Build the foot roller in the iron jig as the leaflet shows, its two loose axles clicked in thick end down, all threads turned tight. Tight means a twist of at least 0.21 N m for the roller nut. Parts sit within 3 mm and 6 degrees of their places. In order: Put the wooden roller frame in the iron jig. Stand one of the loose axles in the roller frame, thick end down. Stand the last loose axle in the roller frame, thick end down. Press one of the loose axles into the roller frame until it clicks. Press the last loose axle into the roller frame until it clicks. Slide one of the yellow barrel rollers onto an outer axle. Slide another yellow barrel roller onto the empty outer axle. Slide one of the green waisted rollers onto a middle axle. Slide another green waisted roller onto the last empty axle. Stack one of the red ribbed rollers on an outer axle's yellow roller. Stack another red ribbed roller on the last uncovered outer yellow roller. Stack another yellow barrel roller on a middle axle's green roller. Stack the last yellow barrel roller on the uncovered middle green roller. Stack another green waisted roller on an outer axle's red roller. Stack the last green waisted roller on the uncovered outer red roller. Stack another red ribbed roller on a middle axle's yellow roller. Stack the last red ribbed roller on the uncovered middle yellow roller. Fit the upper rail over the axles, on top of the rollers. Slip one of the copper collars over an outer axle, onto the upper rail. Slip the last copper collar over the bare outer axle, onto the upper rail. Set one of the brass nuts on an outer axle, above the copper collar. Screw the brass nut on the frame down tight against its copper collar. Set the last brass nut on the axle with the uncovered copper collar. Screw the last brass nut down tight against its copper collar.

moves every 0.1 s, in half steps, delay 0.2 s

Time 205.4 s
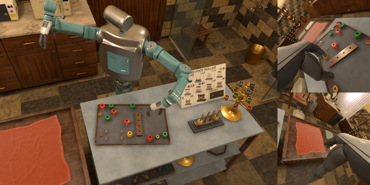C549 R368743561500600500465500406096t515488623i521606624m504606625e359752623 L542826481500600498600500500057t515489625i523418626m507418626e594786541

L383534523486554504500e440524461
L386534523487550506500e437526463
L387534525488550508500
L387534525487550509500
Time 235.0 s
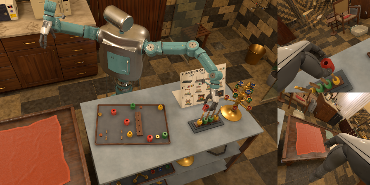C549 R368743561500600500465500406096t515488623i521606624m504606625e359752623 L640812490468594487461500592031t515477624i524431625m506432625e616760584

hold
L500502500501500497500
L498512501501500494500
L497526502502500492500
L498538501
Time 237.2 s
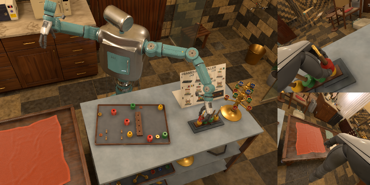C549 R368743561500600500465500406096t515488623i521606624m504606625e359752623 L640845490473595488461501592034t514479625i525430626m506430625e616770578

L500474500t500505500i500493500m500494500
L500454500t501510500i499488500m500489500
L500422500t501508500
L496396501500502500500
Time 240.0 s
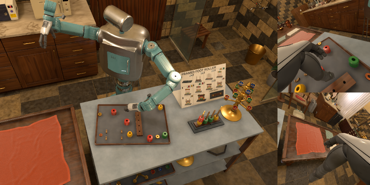C549 R368743560500600500465500406096t515488623i521606624m504606625e359752623 L505843502504594533599500489057t515489624i524417626m507418625e577792529

L380524532501530502500e389520471
L390526530500528500500
L425534521500520500500
L462536511
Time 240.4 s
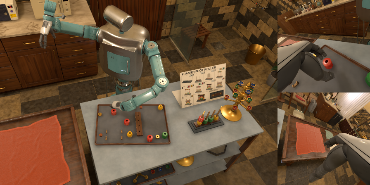C549 R368743561500600500465500406096t515488623i521606624m504606625e359752623 L478849509513594532593500464057t515489624i524417626m507418625e553796523

L489524505500502500500
L498508501
hold
hold
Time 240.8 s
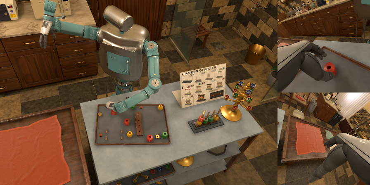C549 R368743561500600500465500406096t515488623i521606624m504606625e359752623 L475853510513594532592500462057t515489624i524417626m507418625e547799523

L502514499t500495500i500504500m500505500
L503530501
L501536502t500495500i500504500m500505500
L501534502t500496500i500505500m500505500
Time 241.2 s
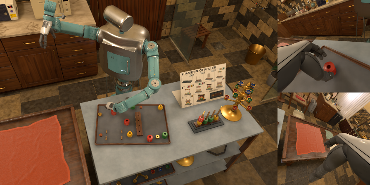C549 R368743561500600500465500406096t515488623i521606624m504606625e359752623 L476856510513594532593500462051t515486625i524420626m507421625e547800524

L501520502t500496500i500505500m500505500
Lt500496500i500506500m500505500
Lt500496500i500506500m500505500
Lt500496500i500506500m500505500
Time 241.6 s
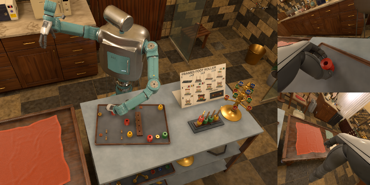C549 R368743561500600500465500406096t515488623i521606624m504606625e359752623 L476861510513594532593500462041t515482625i524425626m507427625e546802524

Lt500496500i500507500m500505500
Lt499500500i500507500m500502500
Lt500498499i500502499
Lt501490498i499504498m500504498
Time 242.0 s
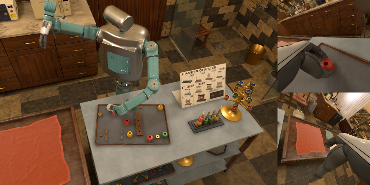C549 R368743561500600500465500406096t515488623i521606624m504606625e359752623 L476861510513594532593500462034t515480625i524432626m507431626e546802524

Lt502481496i499506498m499507497
Lt502481496i499508498m499508497
L500496500i499509498
L502480499t501482496
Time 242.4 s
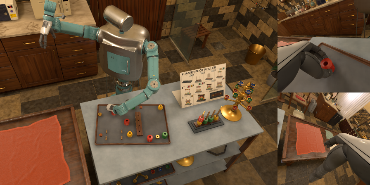C549 R368743561500600500465500406096t515488623i521606624m504606625e359752623 L476861510513594532593500462031t515478624i524432625m506432625e546802524

L511460498500496500500i499510498m500508498
L543446493500480500500m500509497e574470499
L579438485500464500500t502481495e618464510
L606440482501454502500t502480495i498510497e639464528
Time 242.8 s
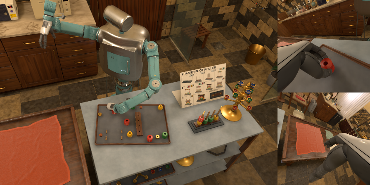C549 R368743561500600500465500406096t515488623i521606624m504606625e359752623 L479853510511594532595499468031t515478624i524432626m506432625e553799524

L615446481501448502500e640464544
L618450482502446499500
L618450482502448499500
L618450482500448500500
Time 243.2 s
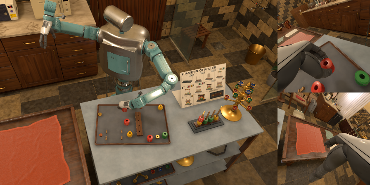C549 R368743560500600500465500406096t515488623i521606624m504606625e359753622 L503841506498594534600500505031t515478624i523432625m506432625e582791532

L618450482500448500500
L619450483500448500500
L619450483500448500500
L619452483503448501500
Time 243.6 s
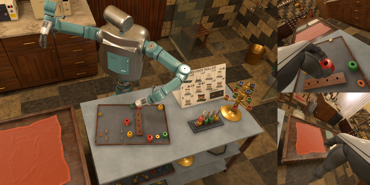C549 R368743561500600500465500406096t515488623i521606624m504606625e359753622 L527830502485594530591500543031t515478624i523432625m506432625e603782550

L620456485502446499500
L622460488500446500500
L621464491500446500500
L623466493500446500500e522472579
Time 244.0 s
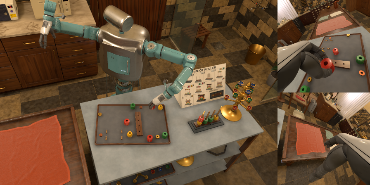C549 R368743560500600500465500406096t515488623i521606624m504606625e359753622 L553821498474594523567500575031t515478624i523432625m506432625e613772568

L624470494502444499500e516478574
L626474498500444500500
L625478500500444500500
L625480503501444497500
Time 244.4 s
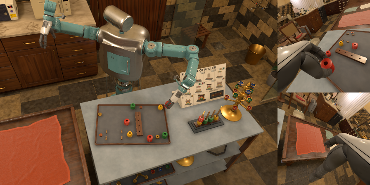C549 R368743561500600500465500406096t515488623i521606624m504606625e359753623 L579814497467594510531500595031t515478624i523432625m506432625e617766584

L624484506501442497500
L624488506500442500500
L625492508500444500500
L625496510500444500500
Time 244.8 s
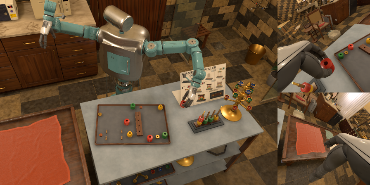C549 R368743561500600500465500406096t515488623i521606624m504606625e359753623 L606810497466594496488500599031t515478624i523432625m506432625e617761595

L626498512501442497500
L624498513501442497500
L624500513499442498500
L624500513499442498500
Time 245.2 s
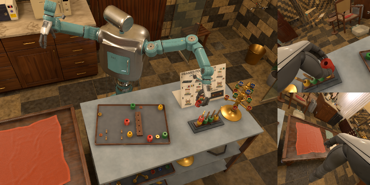C549 R368743561500600500465500406096t515488623i521606624m504606625e359753623 L634810499470594483448500585031t515478624i523432625m506432625e616756597

L623502511500444500500
L620502511500444500500
L613504511502446499500
L584508507501460497500
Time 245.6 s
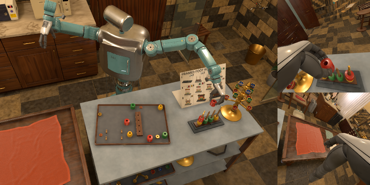C549 R368743561500600500465500406096t515488623i521606624m504606625e359753623 L664810502481594470415499552031t515478624i523432625m506432625e615754592

L550514503501476497500
L522512500502488499500
L507506500
hold
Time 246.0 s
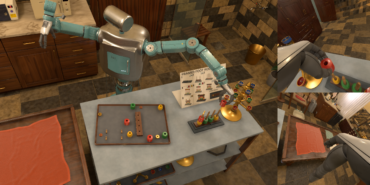C549 R368743561500600500465500406096t515488623i521606624m504606625e359753623 L674812502487594469407500538031t515478624i523432625m506432625e615756586

hold
hold
hold
L499514498503500498500
L499528498505500497500
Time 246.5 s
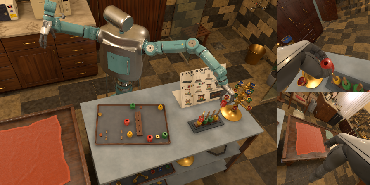C549 R368743561500600500465500406096t515488623i521606624m504606625e359753622 L674812502487594469407500538031t515478624i523432625m506432625e615756585

L498540497
L500546500502500499500
L500564500
L500582500
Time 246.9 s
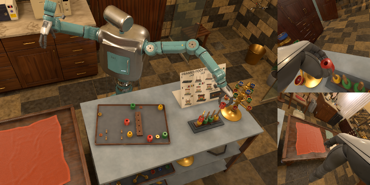C549 R368743561500600500465500406096t515488623i521606624m504606625e359753622 L674820502489595471407500538031t515478624i523432625m506432625e615757583

L500592500
L500590500
L500574500
L500550500
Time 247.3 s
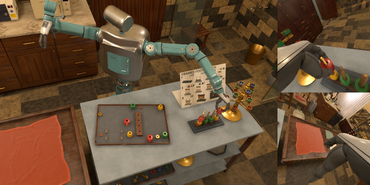C549 R368743561500600500465500406096t515488623i521606624m504606625e359753622 L674838502488595471407500538031t515478624i523432625m506432625e616764579

L500526500
L500508500
hold
hold
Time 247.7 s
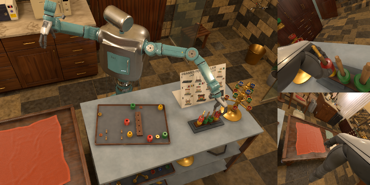C549 R368743561500600500465500406096t515488623i521606624m504606625e359752623 L674845502489595471407500538031t515478624i523432625m506432625e616768576

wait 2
Lt500490498i499505499m500504499
L500500500t500501500i500501500m500501500
Li500499500m500499500
Lt500501500i500498500m500498500
L500498500t500501500i500497500m500497500
L500492500t500502500i500497500m500497500
L500474500t500508500i500491500m500491500
L500454500t500510500i500488500m500488500
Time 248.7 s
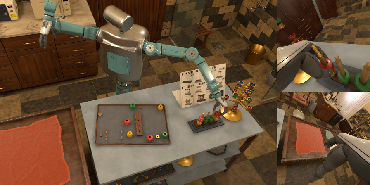C549 R368743561500600500465500406096t515488623i521606624m504606625e359753622 L673845502489595471407500538036t515480624i524429626m506429625e616767577

L500424500t500508500
L496400498501502502500t500504500
L480398492503512501500
L459420482502526499500
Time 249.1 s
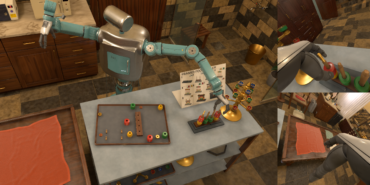C549 R368743560500600500465500406096t515488623i521606624m504606625e359752622 L674832502489595471407500538057t515489624i524418626m506418625e616761581

L432462471503544498500
L411502461503558498500
L401520456503564498500
L398522455503566498500
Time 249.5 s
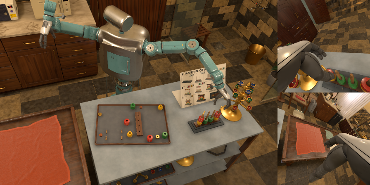C549 R368743561500600500465500406096t515488623i521606624m504606625e359752622 L662819498484596477419500559058t515490624i524417626m506417625e616759586

L398522455504566495500
L398522455504564495500
L396522456502564496500
L395522457501564494500
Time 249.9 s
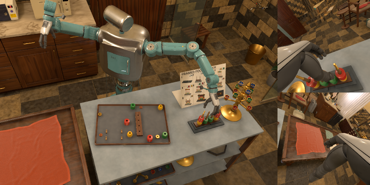C549 R368743561500600500465500406096t515488623i521606624m504606625e359752622 L637824487478597491461500592058t515490624i524417626m506417625e617765582

L390522458501564494500
L388522459501564494500
L385522461498562494500
L385524464498560494500
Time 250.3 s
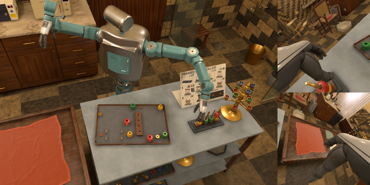C549 R368743561500600500465500406096t515488623i521606624m504606625e359752622 L617828480480598501502500600058t515490624i524417626m506417625e614771571

L382524468498556494500
L381524469497554495500
L380522472497550495500
L381524476497548495500
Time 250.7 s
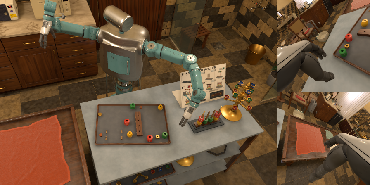C549 R368743561500600500465500406096t515488623i521606624m504606625e359752622 L592833473487599507544500590058t515490624i524417626m506417625e609777559

L380524479495546496500
L380524482495542496500
L379522485496540498500e449516442
L379522487496538498500
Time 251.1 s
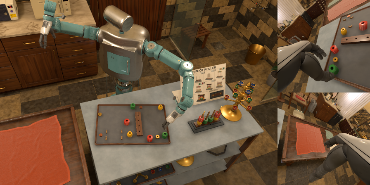C549 R368743561500600500465500406096t515488623i521606624m504606625e359752622 L563839467494600507575500566058t515490624i524417626m506417625e600783546

L379522487493536497500
L380524489493534497500
L380524489493534497500
L381524491493534497500
